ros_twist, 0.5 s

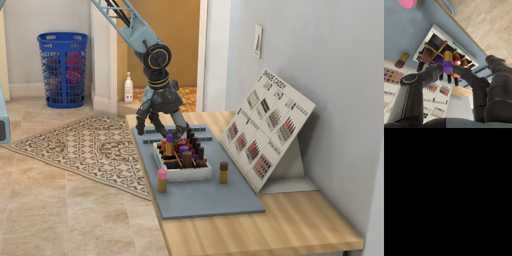R 623 -139 134, 27 21 -94, -50 87 5, 19, tips 0 -22 175, 30 94 176, 0 20 177, -30 95 176. Camera 105 -1649 738, 34 88 -34, 94 -35 4

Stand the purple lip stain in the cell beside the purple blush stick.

twist: {linear: {x: 0.000, y: -0.002, z: -0.086}, angular: {x: -0.01, y: -0.01, z: 0.00}}
gripper: {position: 0.004}
thumb: {thumb_x: 0.000, thumb_y: 0.000, thumb_z: 0.000}
index: {index_x: 0.000, index_y: 0.000, index_z: 0.000}
middle: {middle_x: 0.000, middle_y: 0.000, middle_z: 0.000}
ring: {ring_x: 0.000, ring_y: 0.000, ring_z: 0.000}
